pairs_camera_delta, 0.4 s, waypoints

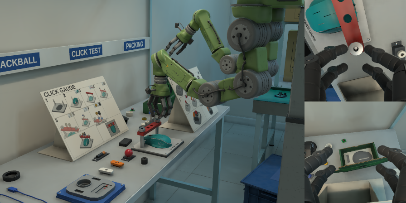R 114 -285 1871, -58 62 53, 53 -21 82, 74, tips 18 -45 146, 18 45 147, -18 45 147, -18 -45 147. L 33 61 1522, -3 97 24, -70 -19 68, 26, tips 19 22 146, 18 -20 146, -18 -21 146, -18 21 145. Base. Camera 562, 1 -97 -25

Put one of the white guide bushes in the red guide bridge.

R: position x=+0 y=+0 z=+0 grip=+1 thumb thumb_x=+0 thumb_y=+0 thumb_z=+0 index index_x=+0 index_y=+0 index_z=+0 middle middle_x=+0 middle_y=-1 middle_z=+0 ring ring_x=+0 ring_y=+0 ring_z=+0 | L: position x=-10 y=-19 z=+13 rotation rx=-5.9 ry=-33.5 rz=-5.8 grip=+5 thumb thumb_x=+0 thumb_y=+2 thumb_z=+1 index index_x=+0 index_y=-3 index_z=+1 middle middle_x=+0 middle_y=-3 middle_z=+1 ring ring_x=+0 ring_y=+2 ring_z=+1 | base forward=+0 left=+0 turn_left=+0.0
